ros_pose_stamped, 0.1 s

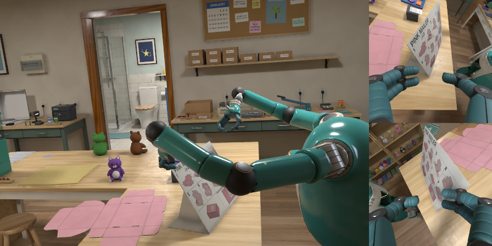R 515 -195 317, 3 72 -69, 94 -27 -23, 39, tips 0 -29 129, 12 27 131, -12 27 131. L 512 307 320, 6 -72 -69, -93 -29 23, 40, tips 0 29 129, 12 -28 131, -12 -28 131. Base. Camera -83 1396 732, 45 -87 -21, -89 -45 -8
right_pose: {position: {x: 0.5154, y: -0.1953, z: 0.3174}, orientation: {x: -0.760, y: -0.517, z: -0.237, w: 0.315}}
right_gripper: {position: 0.0390}
right_thumb: {thumb_x: 0.0000, thumb_y: -0.0287, thumb_z: 0.1293}
right_index: {index_x: 0.0115, index_y: 0.0273, index_z: 0.1306}
right_middle: {middle_x: -0.0115, middle_y: 0.0273, middle_z: 0.1306}
left_pose: {position: {x: 0.5120, y: 0.3071, z: 0.3196}, orientation: {x: 0.766, y: -0.507, z: 0.244, w: 0.311}}
left_gripper: {position: 0.0399}
left_thumb: {thumb_x: 0.0000, thumb_y: 0.0292, thumb_z: 0.1292}
left_index: {index_x: 0.0115, index_y: -0.0278, index_z: 0.1306}
left_middle: {middle_x: -0.0115, middle_y: -0.0278, middle_z: 0.1306}
base: {forward: 0.0000, left: 0.0000, turn_left: 0.000}

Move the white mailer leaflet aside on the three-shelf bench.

right_pose: {position: {x: 0.5156, y: -0.1955, z: 0.3173}, orientation: {x: -0.760, y: -0.517, z: -0.237, w: 0.315}}
right_gripper: {position: 0.0392}
right_index: {index_x: 0.0115, index_y: 0.0281, index_z: 0.1308}
right_middle: {middle_x: -0.0115, middle_y: 0.0281, middle_z: 0.1308}
left_pose: {position: {x: 0.5122, y: 0.3068, z: 0.3197}, orientation: {x: 0.766, y: -0.507, z: 0.243, w: 0.311}}
left_gripper: {position: 0.0402}
left_thumb: {thumb_x: 0.0000, thumb_y: 0.0301, thumb_z: 0.1290}
left_index: {index_x: 0.0115, index_y: -0.0281, index_z: 0.1302}
left_middle: {middle_x: -0.0115, middle_y: -0.0281, middle_z: 0.1302}
base: {forward: 0.0081, left: -0.0233, turn_left: 0.007}
